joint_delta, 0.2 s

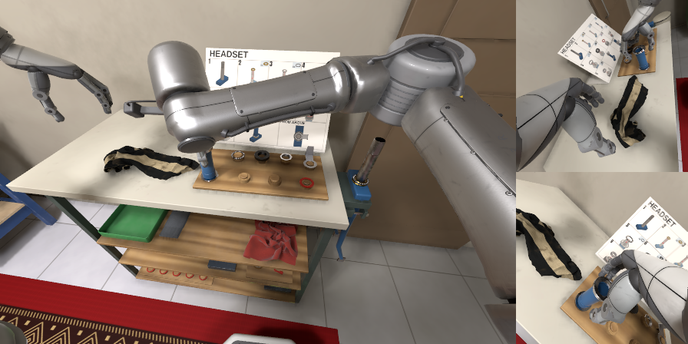R joints 104 21 -75 111 67 -91 103, 528 181 95, 0 0 -100, 99 17 0, 66, tips 12 10 134, 26 92 135, 6 92 135, -11 44 72. L joints 52 96 -24 98 121 -80 -26, 555 482 177, 0 0 -100, -64 77 0, 81, tips 11 -2 134, 25 -100 136, 7 -100 135, -11 -100 131. Torso joints 482. Base. Head 5 42. Camera 137 10 390, 74 6 -67, 9 -100 0

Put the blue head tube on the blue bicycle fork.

R496499497501495501502499t500500500i500500500m500500500r500500500 L500500500500500500500499t500501500i500500500m500500500r500500500 B500500500
